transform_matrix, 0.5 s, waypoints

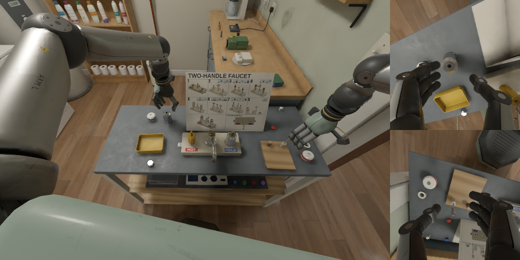R 544 -355 160, 0 0 -100, -49 87 0, 56, tips 0 -38 145, 23 36 147, 0 36 147, -23 35 147. L 659 263 122, 2 1 -100, -28 -96 -2, 57, tips 0 38 145, 23 -37 147, 0 -37 147, -23 -36 147. Base. Head 11 53. Camera 129 14 678, 59 12 -80, 19 -98 0
right matrix: -0.874 -0.485 -0.002 0.544 -0.485 0.874 0.004 -0.355 0.000 0.004 -1.000 0.160; gripper: 0.056; thumb: 0.000 -0.038 0.145; index: 0.023 0.036 0.147; middle: 0.000 0.036 0.147; ring: -0.023 0.035 0.147
left matrix: 0.961 -0.277 0.015 0.659 -0.278 -0.961 0.012 0.263 0.011 -0.016 -1.000 0.122; gripper: 0.057; thumb: 0.000 0.038 0.145; index: 0.023 -0.037 0.147; middle: 0.000 -0.037 0.147; ring: -0.023 -0.036 0.147
base: 0.000 0.000 0.000
head: 0.193 0.926

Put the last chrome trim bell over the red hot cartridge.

right matrix: -0.874 -0.485 -0.003 0.544 -0.485 0.874 0.004 -0.356 0.000 0.005 -1.000 0.160; middle: 0.000 0.037 0.147; ring: -0.023 0.036 0.147
left matrix: 0.969 -0.246 0.020 0.675 -0.246 -0.969 0.024 0.278 0.013 -0.028 -1.000 0.095; gripper: 0.058; thumb: 0.000 0.039 0.145; ring: -0.023 -0.037 0.147
base: 0.000 0.000 -0.001
